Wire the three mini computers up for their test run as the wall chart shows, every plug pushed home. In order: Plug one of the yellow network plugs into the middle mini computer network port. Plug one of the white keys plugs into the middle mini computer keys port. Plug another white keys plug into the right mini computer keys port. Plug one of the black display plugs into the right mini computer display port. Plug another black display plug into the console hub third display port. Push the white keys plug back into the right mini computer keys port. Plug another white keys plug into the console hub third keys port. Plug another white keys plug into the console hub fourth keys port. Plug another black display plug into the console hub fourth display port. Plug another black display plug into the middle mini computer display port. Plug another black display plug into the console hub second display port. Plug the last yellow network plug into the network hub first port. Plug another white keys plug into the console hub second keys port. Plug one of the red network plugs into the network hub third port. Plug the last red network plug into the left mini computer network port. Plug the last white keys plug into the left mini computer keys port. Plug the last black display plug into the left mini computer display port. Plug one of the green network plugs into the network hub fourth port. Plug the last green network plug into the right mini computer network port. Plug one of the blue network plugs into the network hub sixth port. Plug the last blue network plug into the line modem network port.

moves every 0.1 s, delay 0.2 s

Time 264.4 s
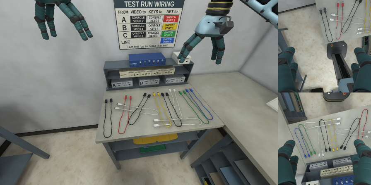C542 R558540343500600500400500508112t519434631i519566631m481566631r481434631e585519280 L441520343500600500600500493112t519566631i519434631m481434631r481566631e430502277 E505541

R500500498 L500500498
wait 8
Rt500501500i500499500m500499500r500501500 L500500498500497500500
Rt500512500i500488500m500488500r500512500 L500500498500479500500
R500499498 L500500498500459500500
R500499497t500511499i500489499m500489499r500511499e499496498 L500499498500444500500
Rt500511499i500490499m500490499r500510499e499495497 L500499498500439500500
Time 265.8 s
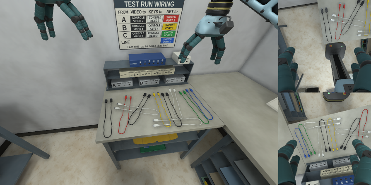C542 R558540343500600500400500508102t519441632i519560632m481560632r481440632e585519280 L440520343500600500600500506112t519566631i519434631m481434631r481566631e430502277 E505541

R500500496t500512496i500489498m500489498r500511498 L500499498500437500500
R500500497t500513489i500488492m500488492r500512492 L501500498500440500500
Rt500517483i500485486m500485486r500515486 L501500499500458500500
Rt500514485i500484483m500484483r500516483 L500500499500478500500
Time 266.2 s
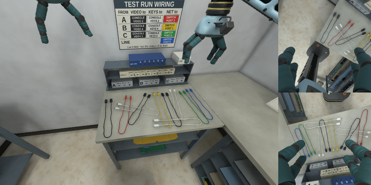C542 R558540343500600500400500508073t519457629i519546630m481546630r481454630e585518279 L440520343500600500571500570112t519566631i519434631m481434631r481566631e431501276 E505541

Rt500510489i500487486m500487486r500513486
Rt500508494i500491490m500491490r500509490 L500500498
Rt500502497i500492494m500492494r500508494
Rt500503499i500498498m500498498r500502498
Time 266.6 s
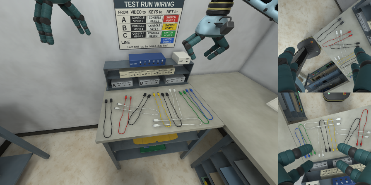C542 R558540343500600500400500508038t519474611i519528613m481528613r481472613e585517279 L441520343500600500549500587112t519566631i519434631m481434631r481566631e431501276 E505541

Ri500497499m500497499r500503499
Rt500504499i500497499m500497499r500503499 L500500498
R500499497t500501499i500499499m500499499r500501499 L500500497
Rt500499500i500499500m500499500r500501500 L500500496
Rt500499500
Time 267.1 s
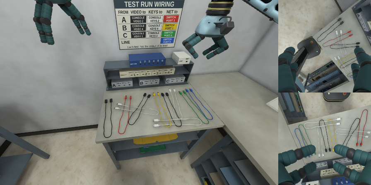C542 R558540343500600500400500508028t519479609i519522609m481522609r481478609e585517279 L441520343500600500549500587112t519566631i519434631m481434631r481566631e431501276 E505541

hold
R500500498
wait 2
R500497498e497496499 L500497498
R500491498e497489499 L500491498e500495504
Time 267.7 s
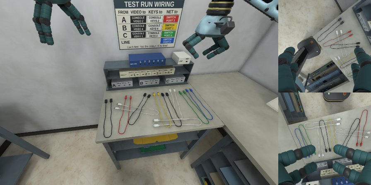C542 R558540342500600500400500508028t519478609i519522609m481522609r481478609e585517279 L441520343500600500549500587112t519566631i519434631m481434631r481566631e430501276 E505541

R500482498e497481500 L500482498e500486504
R500473498e496475501 L500474498e502479505
R500468498e495472502 L500469498e506477506
R500469498e495473502 L500469498e506476505
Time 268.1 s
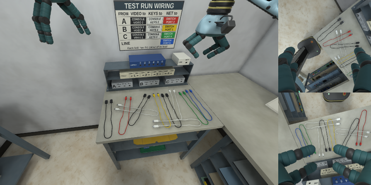C542 R558539342500600500400500508028t519478609i519522609m481522609r481478609e585517278 L441519343500600500549500587112t519566631i519434631m481434631r481566631e430502276 E505541

R500472499e498474502 L500472498e503476504
R500479499e502477501 L500479499e496474499
Le496483499
hold
